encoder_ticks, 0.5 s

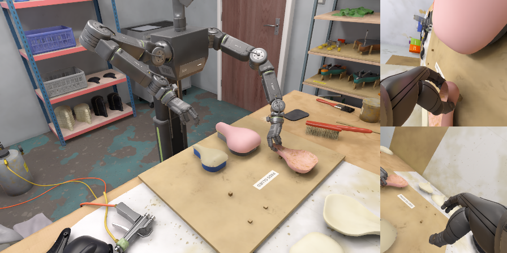R joints 3 120 -32 138 2 -23 116, 420 -332 313, 25 14 -96, 97 3 26, 58, tips 13 4 104, 20 74 105, 5 74 105, -9 34 55, -18 33 50. L joints 75 15 -127 53 -2 17 44, 631 45 73, 53 -5 -85, 10 100 0, 30, tips 13 -16 105, 20 -56 106, 6 -59 105, -8 -34 51, -17 -33 46. Torso joints 890. Base. Camera 1063 -960 831, -62 60 -51, 72 69 -6
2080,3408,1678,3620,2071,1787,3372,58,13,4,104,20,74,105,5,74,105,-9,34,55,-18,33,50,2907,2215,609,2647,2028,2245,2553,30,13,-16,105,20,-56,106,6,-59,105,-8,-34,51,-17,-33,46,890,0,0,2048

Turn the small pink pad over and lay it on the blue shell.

2247,3152,1592,3487,2054,2106,3421,58,13,4,104,20,74,105,5,75,105,-9,34,55,-17,33,49,3050,2299,580,2858,2090,2200,2679,13,14,-28,103,19,-50,103,5,-53,103,-8,-35,48,-17,-34,44,890,0,0,2048
